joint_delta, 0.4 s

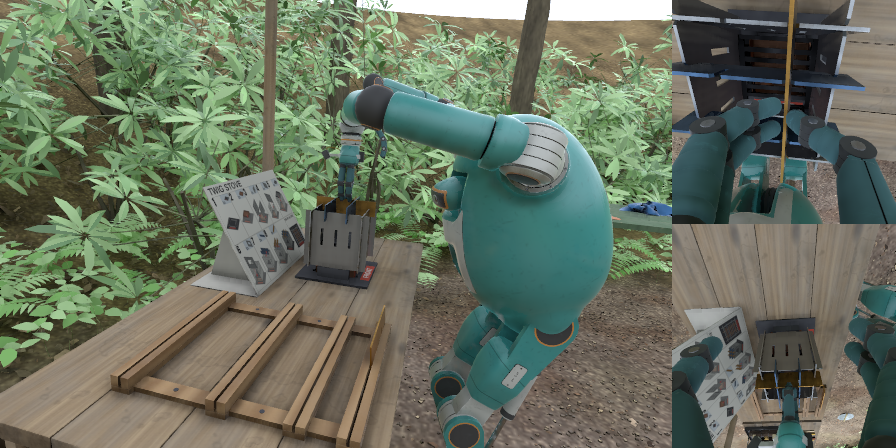R joints 98 108 -61 109 122 -94 -140, 384 -376 341, 4 20 -98, -99 17 0, 110, tips 0 -64 146, 12 64 147, -12 63 147. L joints 121 17 -81 76 -76 91 -15, 426 -119 228, 0 8 -100, -15 -99 -8, 4, tips 0 10 146, 12 -10 146, -12 -10 147. Torso joints 448. Base. Camera 374 1049 448, 6 -96 -25, -99 -8 6

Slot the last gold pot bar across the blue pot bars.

R499500499500500501499501t500500500i500500500m500500500 L513632511651542511592523t500512500i500489501m500489500
